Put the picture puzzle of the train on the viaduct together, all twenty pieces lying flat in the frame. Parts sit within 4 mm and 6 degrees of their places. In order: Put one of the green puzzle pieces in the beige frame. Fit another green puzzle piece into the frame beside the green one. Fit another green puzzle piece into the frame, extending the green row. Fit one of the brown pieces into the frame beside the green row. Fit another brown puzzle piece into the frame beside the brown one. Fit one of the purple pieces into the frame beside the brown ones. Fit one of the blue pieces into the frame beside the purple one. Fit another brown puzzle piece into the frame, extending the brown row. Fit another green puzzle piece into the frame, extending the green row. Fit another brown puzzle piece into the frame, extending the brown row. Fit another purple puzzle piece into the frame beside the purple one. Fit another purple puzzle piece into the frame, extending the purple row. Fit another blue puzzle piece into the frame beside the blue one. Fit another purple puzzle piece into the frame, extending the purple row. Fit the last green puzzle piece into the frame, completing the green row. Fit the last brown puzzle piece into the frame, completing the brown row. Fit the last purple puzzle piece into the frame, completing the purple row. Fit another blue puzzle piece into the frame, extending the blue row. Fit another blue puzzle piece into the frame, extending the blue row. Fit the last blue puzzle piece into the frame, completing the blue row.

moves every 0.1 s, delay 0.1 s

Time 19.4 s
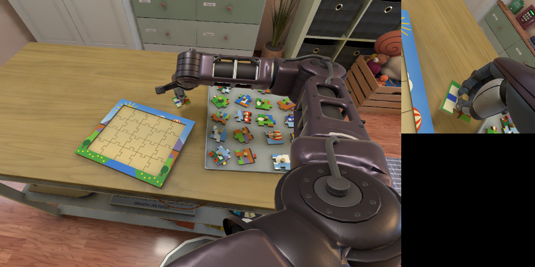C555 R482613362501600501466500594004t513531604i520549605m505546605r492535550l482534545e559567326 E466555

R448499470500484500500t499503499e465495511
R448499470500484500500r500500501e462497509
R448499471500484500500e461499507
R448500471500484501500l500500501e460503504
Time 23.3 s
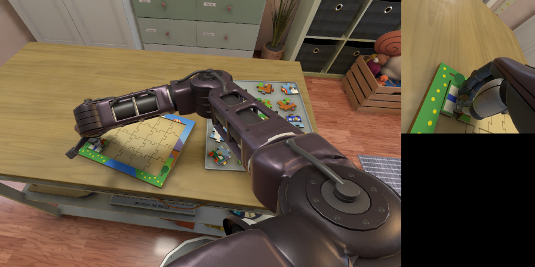C555 R421625329500600504419498559005t512530605i520548605m505546605r492535550l482534546e507574326 E466555

Rt501503499m500498500
R499498499t500501500i500499500m500499500
R499497499t500499500i500501500m500501500
R500496499t500497500i500503500m500503499
R500494498t500495500i500505500m500505500
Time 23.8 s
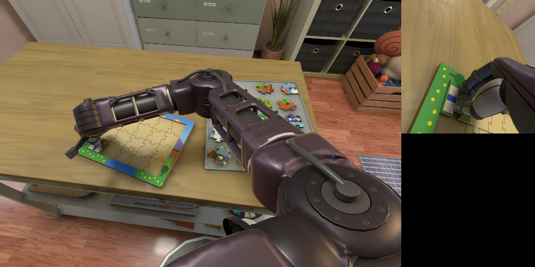C555 R421625330500600504419498559006t512529605i520549605m505547606r492535550l482534546e507574326 E466555

R500490499t500488499i500513500m500514499r500500502l500500501
R502483500500502500500t500490500i500509500m500512500l500499502
R508478503500504500500m500508500l500499503
R520478508499508500500i500502500r500500502e516486509
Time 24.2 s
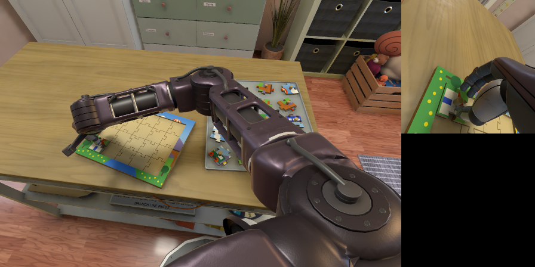C555 R422620330500600504420498560028t512519604i520560605m505560605r492535552l482533547e508571327 E466555

R532481515499511500500e527478513
R543487520500513500500l500500501e536474514
R549492523500514500500r500500501e540478511
R552497524499515500500e543481508
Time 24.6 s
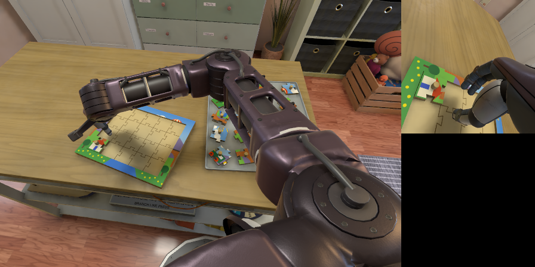C555 R433614335500600504429498570031t512517605i520561605m505561605r492535553l482533549e516564331 E466555

R552499524499515500500e544483505
R552499525499515499500r500499501e543490501
R552499524499514499500e544495498
R553500524499515500500e544497495
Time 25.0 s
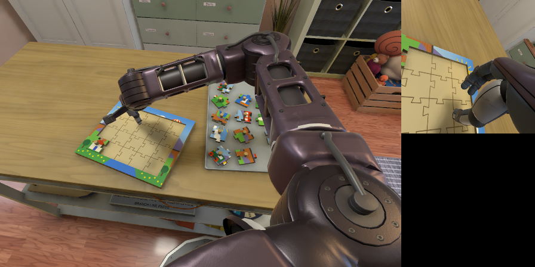C555 R457613346501600502447499585031t512517605i520561605m505561605r492535554l482533550e539558333 E466555

R553500524500515500500r500499501e543496493
R552499525500515500500
R552500525500514500500
R552500525500515500500
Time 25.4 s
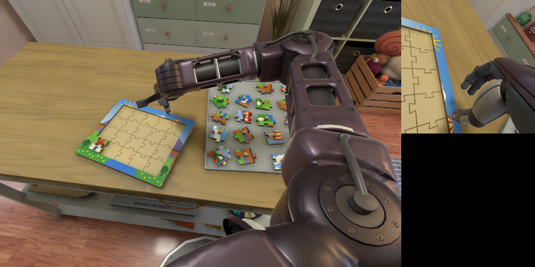C555 R478613356500600501465499594031t512517605i520561605m505561605r492533556l482533550e556557329 E466555

R552499525500515499500
R552499525499515499500
R551501524499514500500
R548503522500514500500
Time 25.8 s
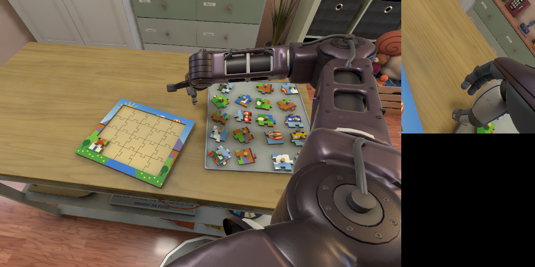C555 R497613365501600500483500599031t512517605i520561605m505561605r492533556l482533550e566556324 E466555

R543506520500513500500e519495489
R533509516500510500500e513496492
R524511512500508500500e508503494
R514511506501505500500
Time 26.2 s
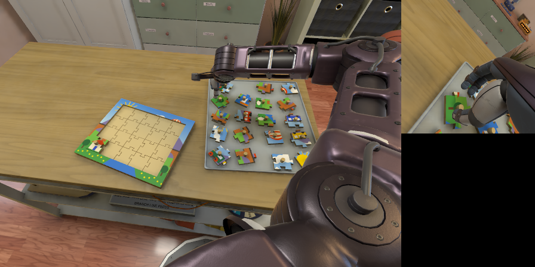C555 R515615373500600500500500600031t512517605i520561605m505561605r492533556l482533550e574554320 E466555

R506509502501503500500
R501505500
R499502499500501500500
hold
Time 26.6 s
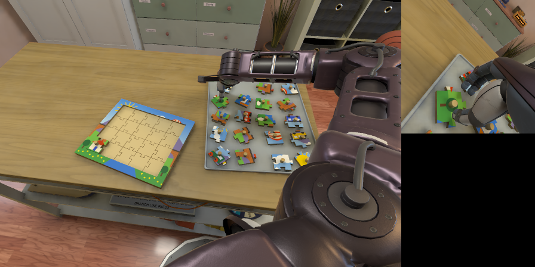C555 R519620375500600500505500600031t512517605i520561605m505561605r492533556l482533550e575557319 E466555

hold
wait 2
R500504499t500506500i500496500m500495500
R500510499
R500515499m500495500
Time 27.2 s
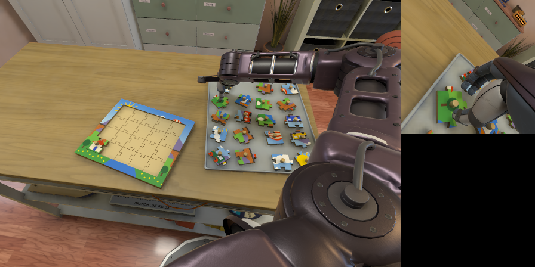C555 R519620375500600500506500600029t512518605i520560605m505560605r492533556l482533550e574557319 E466555

R499515499t500505500i500496500m500495500
R499512499t500504500i500496500m500495500
R500508499t500505500m500495500
R500504499t500505500i500496500m500495500
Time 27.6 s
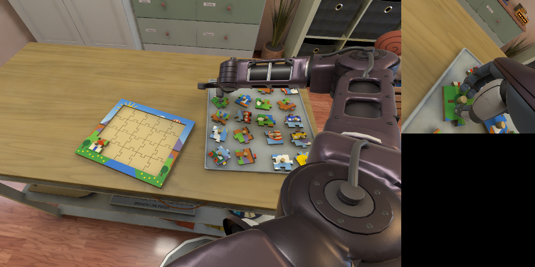C555 R518626375500600500506500600016t512525605i520555605m505553605r492533556l482533550e573559319 E466555

R500501499t500505500i500496501m500496500
Ri500496501
Rt500502500i500497500
Rt501505498m500497498r500501499
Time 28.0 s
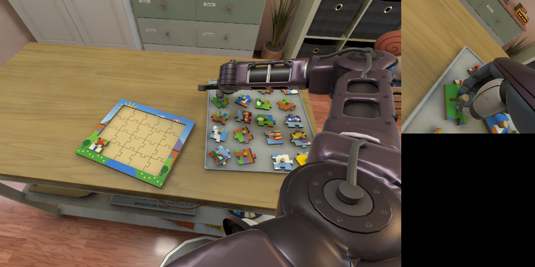C555 R519627375500600500506500600008t512530605i520551606m505549606r492533556l482533550e573559320 E466555

Rt501506498i499499499r500500498l501500498
R499497499t501507498i499498499m500495499r500500497
R499492499i499497499
R499485500m500496499r500500498l500500498
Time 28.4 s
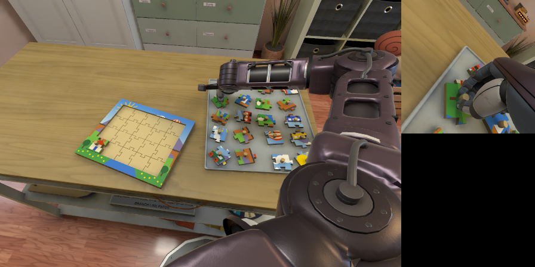C555 R519626375500600500506500600005t513531604i520549605m505547606r492534553l483533548e573559319 E466555

R500480500t499506498r500500498
R500480499
R499483499
R499490499r499501499l500501499
